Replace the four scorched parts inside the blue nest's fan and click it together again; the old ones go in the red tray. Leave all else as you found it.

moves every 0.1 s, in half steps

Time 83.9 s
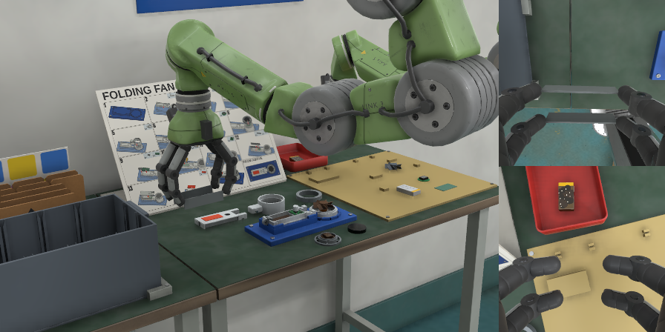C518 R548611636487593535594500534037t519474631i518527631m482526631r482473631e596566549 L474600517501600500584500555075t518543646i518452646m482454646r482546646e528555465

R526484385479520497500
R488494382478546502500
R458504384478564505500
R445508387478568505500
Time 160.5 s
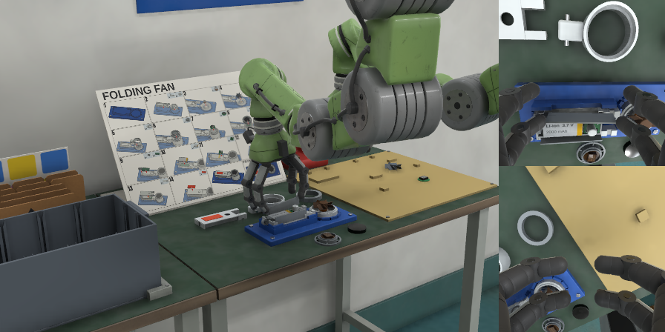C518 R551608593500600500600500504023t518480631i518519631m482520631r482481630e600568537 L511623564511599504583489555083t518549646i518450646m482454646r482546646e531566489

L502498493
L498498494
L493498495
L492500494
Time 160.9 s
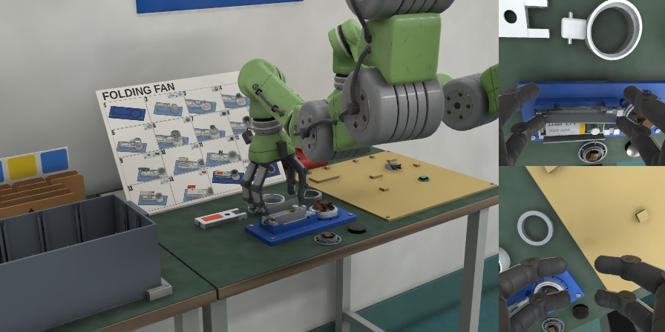C518 R551608593500600500600500504023t518480631i518519631m482520631r482481630e600568537 L511623563511599503583489555083t518549646i518450646m482454646r482546646e531566489

L492498494
L492498494
hold
hold
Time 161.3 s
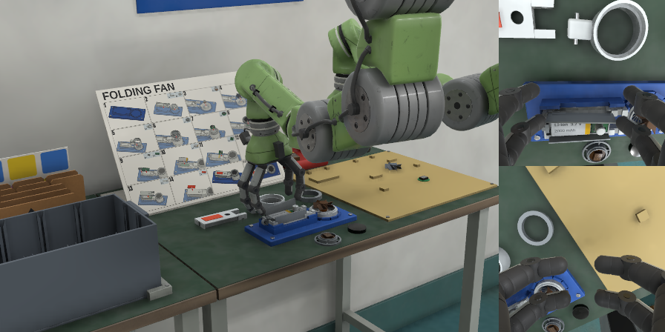C518 R551608593500600500600500505023t518480631i518519631m482520631r482481630e600568537 L509623562511599503583489555083t518549646i518450646m482454646r482546646e530566488

L500498497
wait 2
L497498497
L497498497501502502500
L499500496
L499500496498502501500
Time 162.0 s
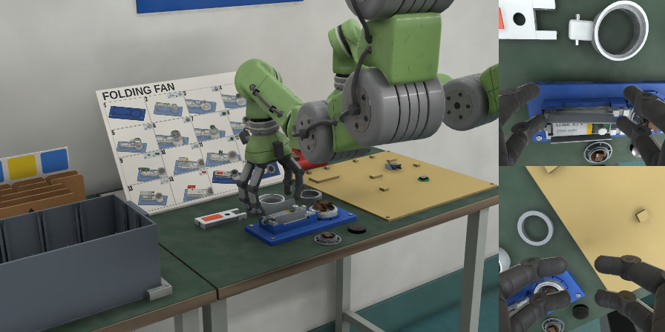C518 R551609593500600500600500504023t518480631i518519631m482520631r482481630e600568537 L509623562510599504583489554083t518549646i518450646m482454646r482546646e530566488

L500502497497502503500
L502502499497502505500
L504502499496502508500t500499500i500501500
L504502499498500510500
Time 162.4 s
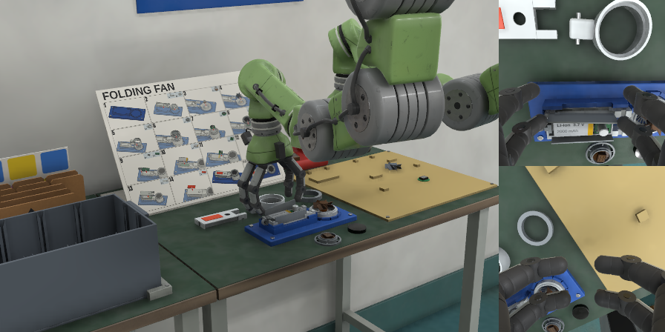C518 R551609593500600500600500504023t518480631i518519631m482520631r482481630e600568537 L509623562507600501584493553083t518549646i518450646m482455646r482547646e531566489

L503504500498500510500m500503500
L503504500499498508500m500504500
L503504500
L503504497503500503500
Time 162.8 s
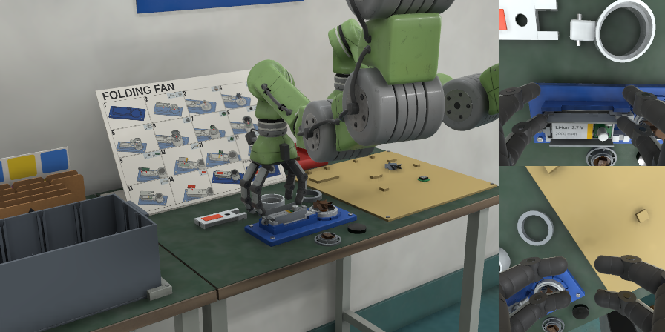C518 R551608593500600500600500505023t518480631i518519631m482520631r482481630e600568537 L509624562501600500584499554082t518548646i518450646m482455646r482547646e532566489

hold
hold
hold
Lm500495500r500505500
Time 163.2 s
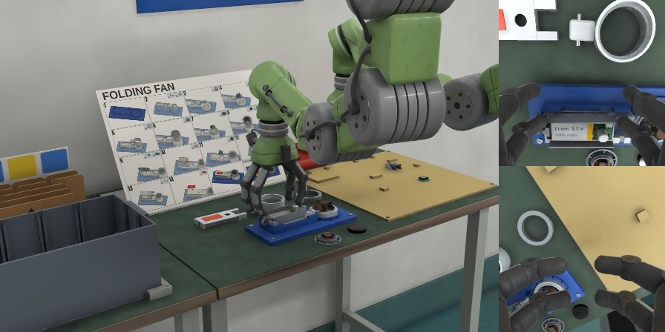C518 R551608593500600500600500505023t518480631i518519631m482520631r482481630e600568537 L510625562501600501584499554082t518548646i518450646m482455646r482547646e533567488

hold
Lm500495500
Lt500501500m500496500
Lt500502500i500499500m500498500
Lr500499500
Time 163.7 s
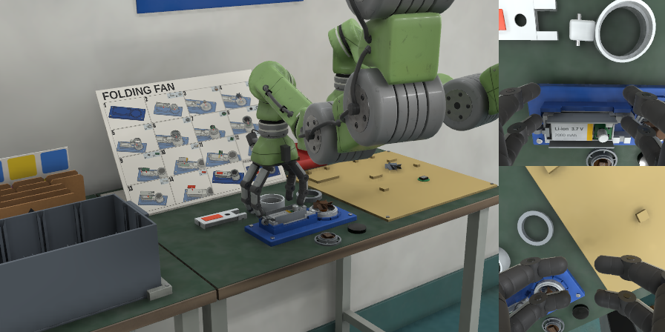C518 R551608593500600500600500504023t518480631i518519631m482520631r482481630e600568537 L510625562501600501584499554083t518549646i518450646m482449647r482551646e533567488

hold
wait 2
L500478497
L503458495504500502500
L517448473519500513500
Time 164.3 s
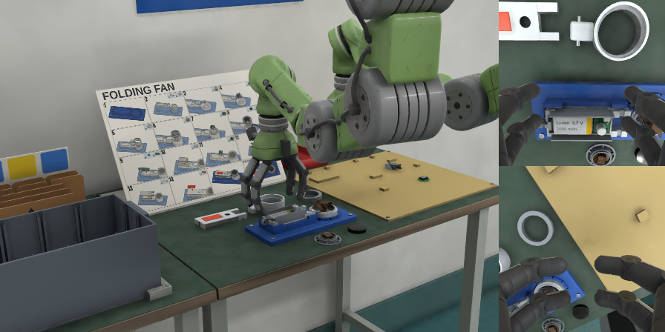C518 R551609593500600500600500504023t518480631i518519631m482520631r482481630e600568537 L510621562500600502584498554084t518550646i518450646m482449647r482551646e533566487

L533450449535500523500
L546456428547500531500
L551464418554500536500
L553474417557498541500
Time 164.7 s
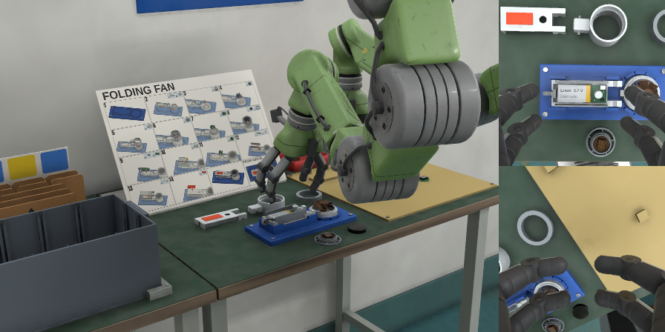C518 R551608593500600500600500504023t518480631i518519631m482520631r482481630e600567537 L516612552483595528584499554084t518550646i518450646m482449647r482551646e544575457

L552484422566498544500
L552494431570498546500
L552506438568500545500
L551516449567502543500
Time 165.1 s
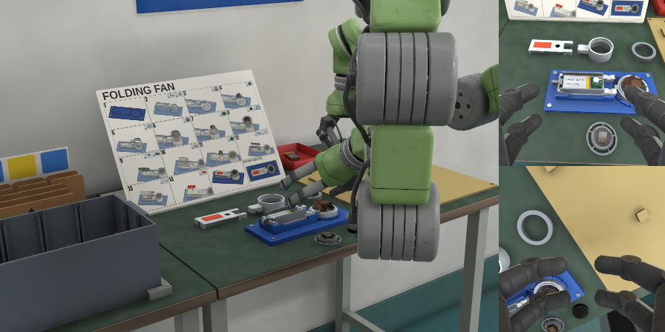C518 R551608593500600500600500505023t518480631i518519631m482520631r482481630e600567537 L526609538456564564583501556084t518550646i518450646m482449647r482551646e538576420

L549522459566504541500
L547524469565504540500
L539520478554504533500
Re500498500 L530514486539504525500e488530541
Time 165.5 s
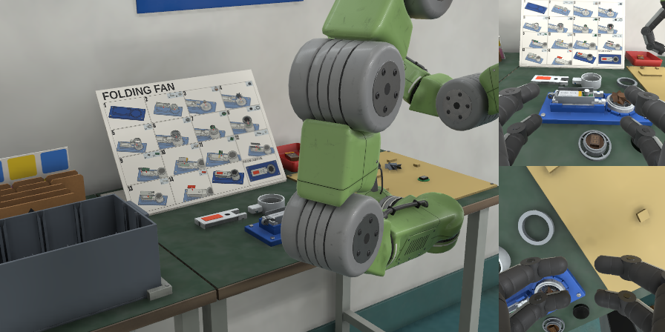C518 R551608593500600500600500505023t518480631i518519631m482520631r482481630e600568537 L534612530446515583584500555085t518550646i518450646m482449647r482551646e521579423

L516506492522502513500
hold
hold
hold
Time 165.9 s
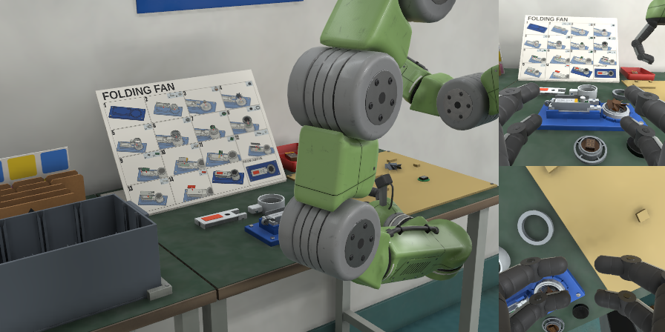C518 R551608593500600500600500505023t518480631i518519631m482520631r482481630e600567537 L537612529446500584584500554085t518550646i518450646m482449647r482551646e521582426

hold
L502500499t500504501i500497501m500497501r500503501
Lt500511503i500489502m500490502r500510502
Lt500517502i500482501m500483501r500518501
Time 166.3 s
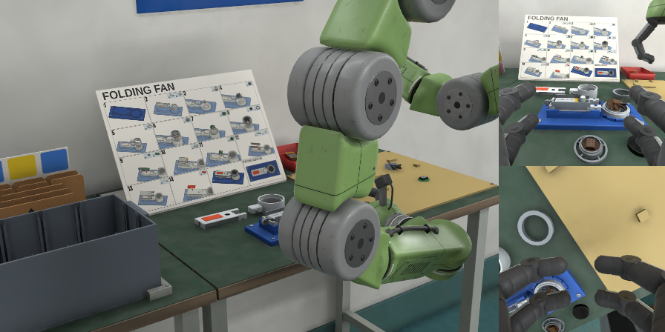C518 R551608593500600500600500505023t518480631i518519631m482520631r482481630e600567537 L537613529446500584584500554100t518558648i518442648m482442648r482557648e521582426

Lt500518499i500481499m500482499r500519499
Lt500513498m500487498
hold
hold
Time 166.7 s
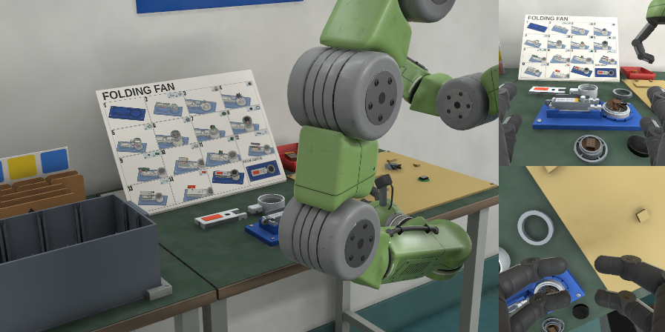C518 R551608593500600500600500505023t518480631i518519631m482520631r482481630e600567537 L537613529446500584584500554126t518574647i518427647m482427647r482573647e521582426

Li500499500r500501500
R500500497 Lt500495500i500502500m500503500r500497500
R490506485 Lt500489500i500508500m500508500r500491500
R475512466 Lt500488500i500512500m500512500r500488500
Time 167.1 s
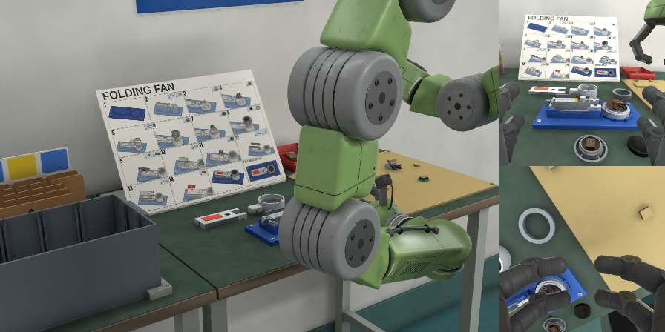C518 R549610591500600500600500504023t518480631i518519631m482520631r482481630e599568537 L537613529446500584584500554118t518566647i518432647m482432647r482567647e521582426

R457522442 Lt500490500i500511500m500512500r500488500
R442530424500498500500 Lt500493500i500511500m500512500r500488500
R439538423500482500500 Lt500495500i500511500m500512500r500488500
R446540435500462500500 Lt500495500i500511500m500512500r500488500
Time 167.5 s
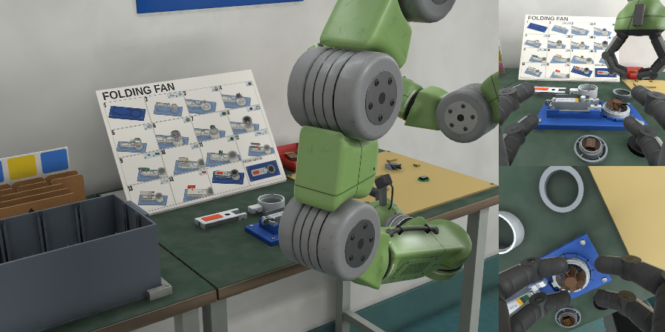C518 R538616577501600500599499513023t518480631i518519631m482520631r482481630e598572533 L537613529446500584584500554095t518557647i518446647m482447647r482552647e521582426

R463538458498446501500 Lt500495500i500511500m500512499r500488498
R478532480498440501500 Lt500493500i500511496m500512494r500488493
R489524491500448503500 Lt500492500i500512492m500512489r500487488
R495516494500462503500 Lt500491499i500512486m500512485r500488486
